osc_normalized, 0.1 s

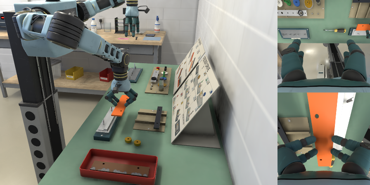R 400 -144 86, 2 0 -100, -100 1 -2, 32, tips 19 -24 109, 19 24 110, -19 25 110, -19 -23 109. L 381 199 355, 0 0 -100, 0 -100 0, 112, tips 19 66 131, 19 -66 131, -19 -66 131, -19 66 131. Base. Camera 638 -1050 577, -16 90 -41, 98 18 0

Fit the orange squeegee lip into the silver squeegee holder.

[-0.105, -0.044, -0.008, 0.000, 0.000, 0.000, 0.70, 0.000, 0.000, 0.000, 0.000, 0.000, 0.000, 0.000, 0.000, 0.000, 0.000, 0.000, 0.000, 0.000, 0.000, 0.000, 0.000, 0.000, 0.000, -1.00, 0.000, 0.000, 0.000, 0.000, 0.000, 0.000, 0.000, 0.000, 0.000, 0.000, 0.000, 0.000, 0.000, 0.000, 0.000]
